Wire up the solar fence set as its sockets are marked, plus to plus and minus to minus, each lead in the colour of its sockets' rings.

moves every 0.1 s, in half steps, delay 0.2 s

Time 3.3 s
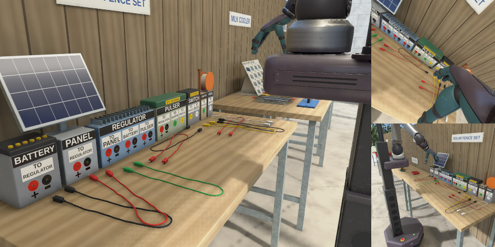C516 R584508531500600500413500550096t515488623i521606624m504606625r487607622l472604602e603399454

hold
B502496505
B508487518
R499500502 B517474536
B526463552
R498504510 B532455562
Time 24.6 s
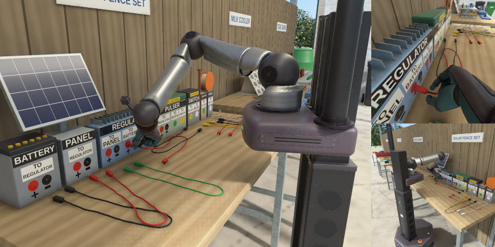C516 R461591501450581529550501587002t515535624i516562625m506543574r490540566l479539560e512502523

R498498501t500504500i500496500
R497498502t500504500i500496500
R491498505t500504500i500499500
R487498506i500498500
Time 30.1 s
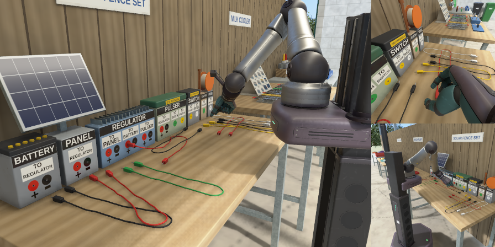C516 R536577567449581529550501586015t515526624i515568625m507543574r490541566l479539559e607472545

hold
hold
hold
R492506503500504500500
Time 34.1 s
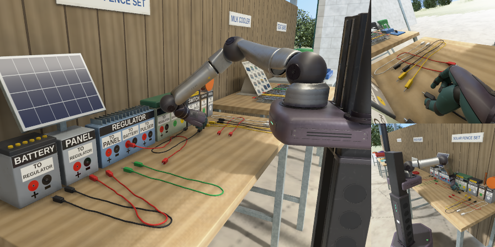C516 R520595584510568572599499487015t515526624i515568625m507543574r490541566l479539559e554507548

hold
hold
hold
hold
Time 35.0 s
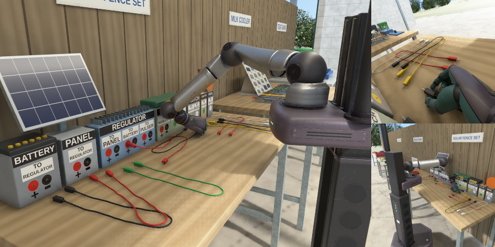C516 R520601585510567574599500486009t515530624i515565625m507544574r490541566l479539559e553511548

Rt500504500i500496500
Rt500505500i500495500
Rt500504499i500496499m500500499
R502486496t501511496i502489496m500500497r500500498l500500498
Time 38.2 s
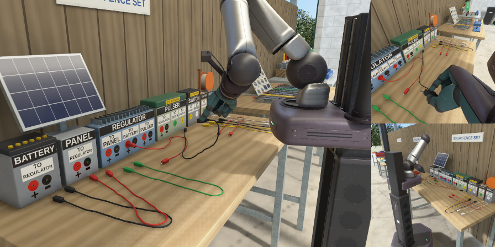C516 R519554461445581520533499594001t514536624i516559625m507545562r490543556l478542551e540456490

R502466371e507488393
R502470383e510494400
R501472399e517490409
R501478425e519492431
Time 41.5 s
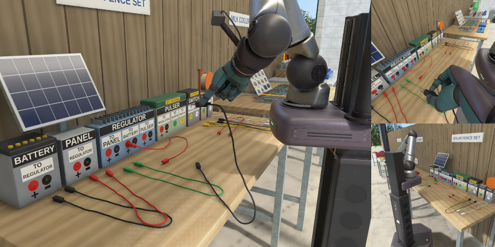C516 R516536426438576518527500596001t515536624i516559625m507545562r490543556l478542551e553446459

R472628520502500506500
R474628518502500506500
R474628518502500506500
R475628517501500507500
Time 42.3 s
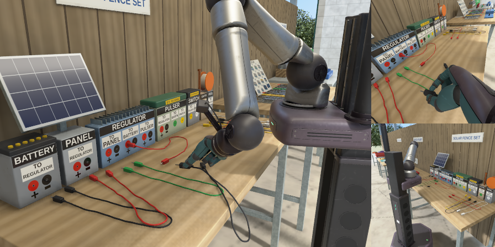C516 R506581432432571520528499596001t515536624i516559625m507545562r490543556l478542551e529474443

R501562502
R504536502
hold
hold
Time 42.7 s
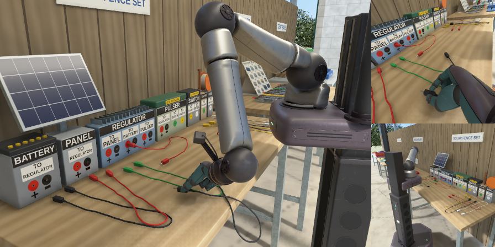C516 R505598433432571520528499596001t515536624i516559625m507545562r490543556l478542551e524489438

R501500502
hold
hold
R501486502
R500472503
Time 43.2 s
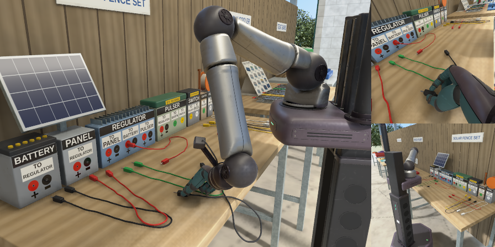C516 R505600433432571520528500596001t515536624i516559625m507545562r490543556l478542551e523490437

R493448508500502500500
R483432514500506500500
R460424527500510500500
R439428539500512500500
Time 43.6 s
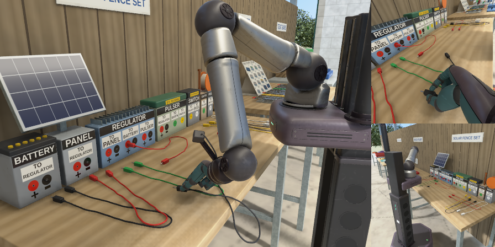C516 R504595434432571520528500596001t515536624i516559625m507545562r490543556l478542551e524487439

R419450552500512500500
R406476559500512500500
R400500564500512500500
R400516564500512500500
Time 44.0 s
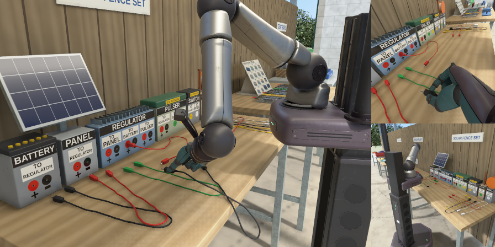C516 R493584440434571525535500594001t515536624i516559625m507545562r490543556l478542551e525477447

R409540559498512501500
R423558551498510501500
R449570535
R471568521
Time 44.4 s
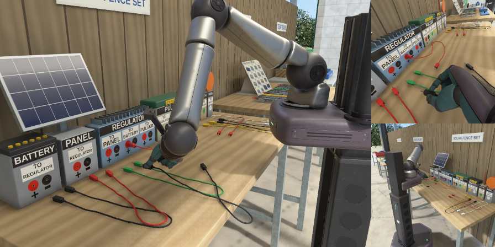C516 R478587450436571529541500591001t515536624i516559625m507545562r490543556l478542551e521481454

R491550507
R500532503
R501514502
hold
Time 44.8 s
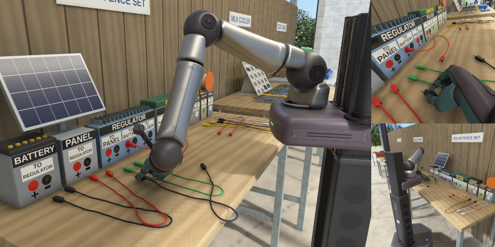C516 R471598454437571530543500590001t515536624i516559625m507545562r490543556l478542551e517491455

hold
hold
R504498502t502509497i501490497
R504496502t499500500i500499500
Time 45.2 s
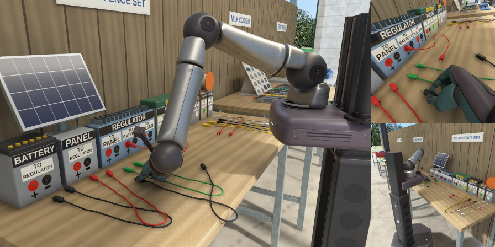C516 R471600454436571530543500590001t515536624i516559625m507545562r490543556l478542551e516492454

R502494503t500498500i500502500
R502490503t500496500i500504500
R505476506t501493500i500507500m500500502r500499502l500499501
R511458517t500493500m500497504r500497503l501497503
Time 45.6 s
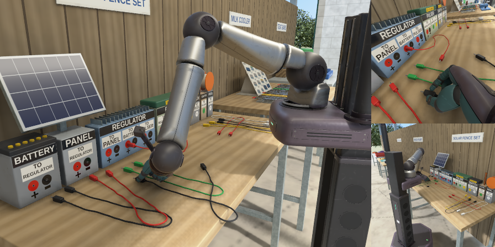C516 R471600455436571530543500590005t514533624i516561625m507545562r490543556l478542551e516492455

R526444543i499503500m499500507r500498506l500499504
R544440575t500498500m499500506r500499504l500499503
R557446600500498500500m500500503r500500503l501499505
R564456615500496497500m500500502r500500502l501499504
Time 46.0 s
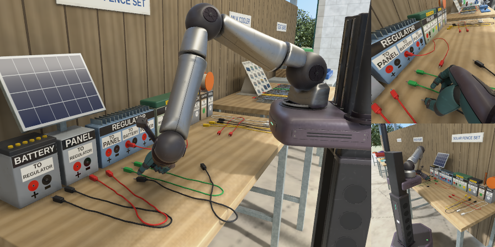C516 R473595457436571530543500590014t515527624i515567626m507543567r490540559l478540553e518486457

R566468624499494496500m500500502r500500502l501500504
R565476627499494496500m500500502r500500502l500500502
R565484630499494496500m500500502r500500502
R562490629499492496500m500500502r500500502
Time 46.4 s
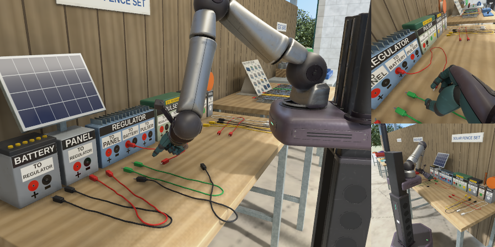C516 R484586478437572528540500592014t515526624i515568625m506543571r490540564l479539559e524473468

R561494631499492496500m500500502e530468570
R561496631499492496500m500500502
R561498631499494496500
R561498631499494496500
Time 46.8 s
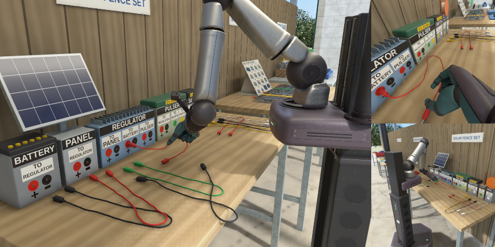C516 R494585500437574524536500593014t515526624i515568625m506543573r490540566l479539560e530465479

R561496631498494494500
R561496631498492494500
R561496631499492496500
R561496631499492496500
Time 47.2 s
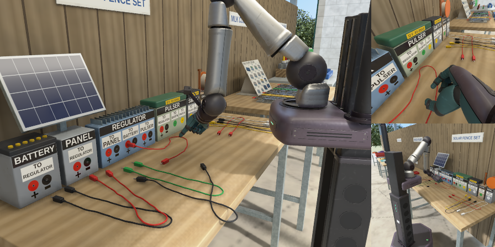C516 R504584522438576521532500595014t515526624i515568625m506543574r490540566l479539560e535461491

R561496631499494496500
R559496629499494496500
R559496629499492496500
R559496629499492496500
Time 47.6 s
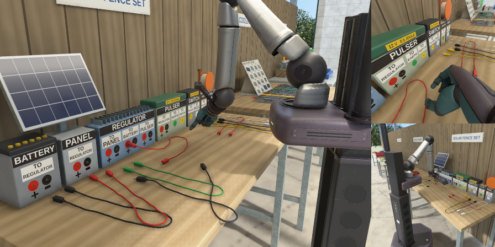C516 R513584542440578518528500596014t515526624i515568625m506543574r490540566l479539560e543459504

R561496631499492496500
R561496631499492496500
R559498629499492496500
R561500628499492496500
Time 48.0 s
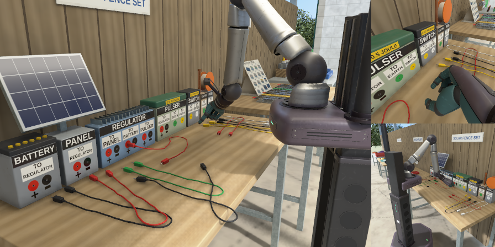C516 R524584567441579514523500597014t515526624i515568625m506543574r490540566l479539560e554459517

R560506626499494496500
R558512625499494496500
R553520614
R546524596500496497500
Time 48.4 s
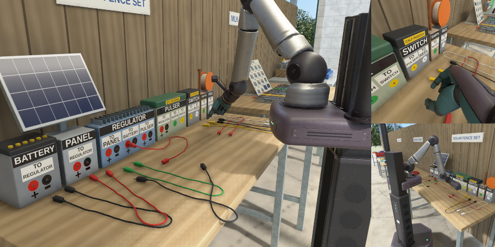C516 R534585589442581511519500598014t515526624i515568625m506543574r490540566l479539560e566460528

R535522569
R523516545
R512508521
hold
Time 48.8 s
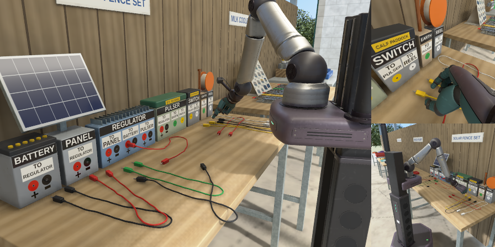C516 R541588604444582509517500599014t515526624i515568625m506543574r490540566l479539560e576467538

R503500500
hold
hold
hold
hold
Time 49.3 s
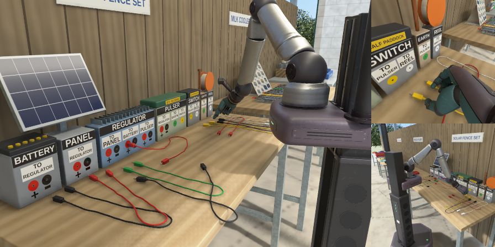C516 R542590607444582510517500599014t515526624i515568625m506543574r490540566l479539560e578469540

R500498497
R498498494
hold
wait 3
R487504500
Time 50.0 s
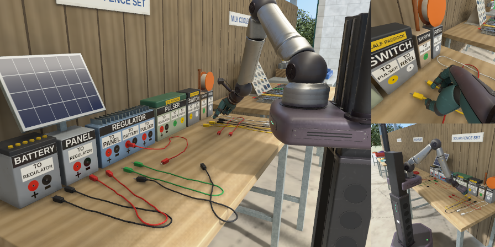C516 R542590606444582510517500599014t515526624i515568625m506543574r490540566l479539560e578468540

R471510502
R452526507
R446540510500498500500
R458550505
R476550502
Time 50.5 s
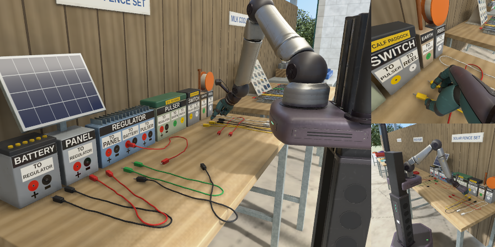C516 R538591607444582510517500599014t515526624i515568625m506543574r490540566l479539560e574470541

R492538499501500502500
R499524498
hold
hold
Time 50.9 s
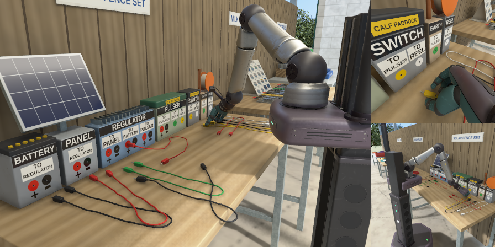C516 R532599608444582509516500599014t515526624i515568625m506543574r490540566l479539560e569478544

hold
Rt500504500i500494500
hold
Rt500504500i501494500
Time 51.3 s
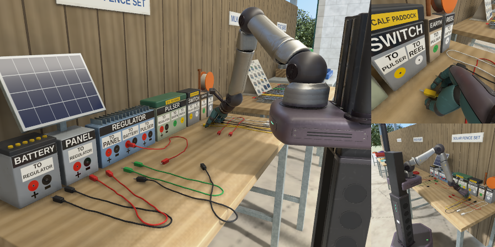C516 R532601608443582509516500599014t515526624i515567626m506543574r490540566l479539560e569479545

Rt500504500i501494500
Ri501494500
Rt500504500i501494500
Rt500501500i500498499
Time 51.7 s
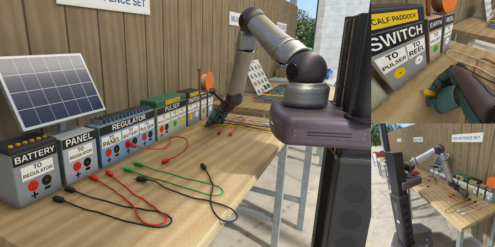C516 R532601608443582509516500599006t515531624i516560626m506543574r490540566l479539560e569479545

Rt501508498i501491497m500500499r500500499l500500499
Rt502515495i503484494m500500497r500500497l501500497
Rt502520493i503481492
R502496499m500500497r500500497l501501497
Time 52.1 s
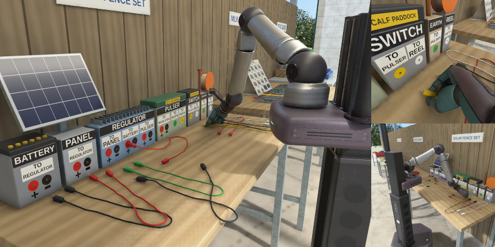C516 R532601608443582509516500599003t515532624i516557626m506543574r490540565l479539559e569479545

R502486499t502520493i504480492m500500497r500500497l501500497
R502468496500498500500m500500497r500500497l500500498
R502442486500492500500m500500497r500500497l500500498
R500422472500484500500
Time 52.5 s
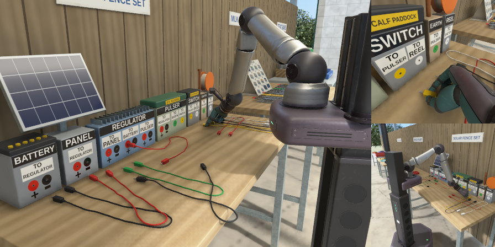C516 R532600608443582509516500599002t515533624i516556626m507543569r490540561l479539555e569479544

R499416447500472500500m500500497r500501498l500501498
R499422422500462500500
R497446397500454500500m500500497r500501498l500501498
R497470380500452500500
